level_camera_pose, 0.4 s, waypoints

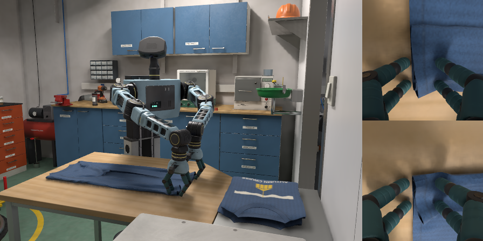R -19 476 1169, -7 100 2, -95 -7 31, 34, tips 19 -25 131, 19 25 131, -19 25 131, -19 -25 131. L 51 476 1363, -7 100 2, -95 -7 31, 33, tips 19 25 131, 19 -25 131, -19 -25 131, -19 25 131. Base. Camera 493, 0 16 99, 100 0 0
R495619542493600502405493531034t500500500i500500500m500500500r500500500 L513619591493600502405493531033t500500500i500500500m500500500r500500500 B500500500

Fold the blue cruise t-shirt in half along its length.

R494620543494600502405493531020t500507500i500493500m500495500r500506500 L512620591494600502405494531019t500491499i500506500m500507500r500493500
